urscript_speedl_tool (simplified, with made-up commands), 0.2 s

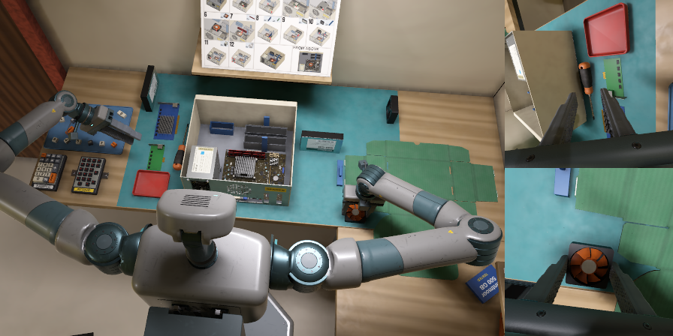R 337 1535 607, -1 100 0, 100 1 -9, 69. L -423 1408 831, 70 71 -7, -70 71 7, 40. Base. Camera 2401, -1 89 45, 100 1 0

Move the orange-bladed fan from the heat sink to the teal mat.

right: speedl(in_tool([-0.001, 0.001, 0.003, 0.00, 0.00, 0.00]), a=5)
right: rq_move(138)
left: speedl(in_tool([0.000, 0.000, 0.000, 0.00, 0.00, 0.00]), a=5)
left: rq_move(175)
set_base([0.000, 0.000, 0.00])
